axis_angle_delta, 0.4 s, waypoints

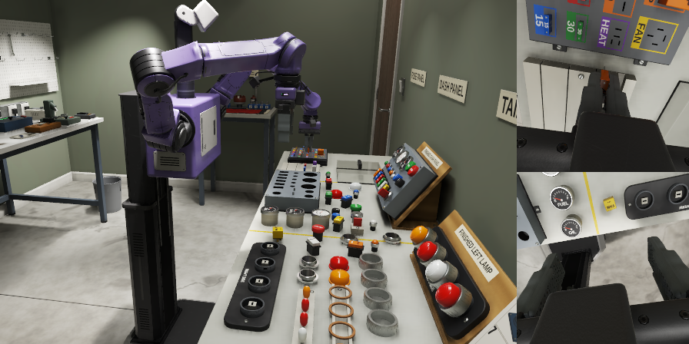R 430 -311 304, 0 0 -100, 0 -100 0, 94. L 461 458 84, 0 0 -100, 100 0 0, 8. Base. Camera 535 -1384 520, -16 94 -29, 99 17 1

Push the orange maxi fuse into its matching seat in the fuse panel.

right position: 0.0 0.1 0.0; rotation: -0.98 0.20 0.07 0.1
left position: 0.8 8.1 -1.2; rotation: 0.93 -0.35 -0.13 0.2; gripper: 0.0
base: 0.0 0.0 0.0
